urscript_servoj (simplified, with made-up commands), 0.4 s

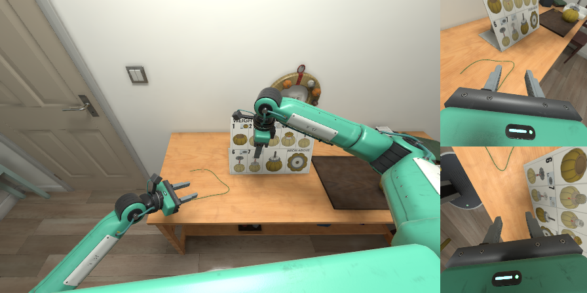R joints 67 43 -67 109 -104 102 -14, 547 -198 280, -1 0 -100, 97 -24 -1, 48. L joints 1 37 -31 126 -127 43 -23, 455 70 184, 44 -78 -45, -87 -49 0, 48. Torso joints 771. Base. Camera 133 -9 762, 68 -7 -73, -11 -99 0
right: servoj([1.1677, 0.7446, -1.1650, 1.9052, -1.8069, 1.7804, -0.2496])
right: rq_move(143)
left: servoj([0.0228, 0.6373, -0.5367, 2.2019, -2.2172, 0.7542, -0.3929])
left: rq_move(144)
set_torso([0.771])
set_base([0.000, 0.000, 0.0000])

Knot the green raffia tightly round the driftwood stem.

right: servoj([1.1509, 0.7479, -1.1545, 1.9103, -1.8024, 1.7507, -0.2505])
right: rq_move(222)
left: servoj([0.0583, 0.6335, -0.5533, 2.1824, -2.2202, 0.7898, -0.3888])
left: rq_move(182)
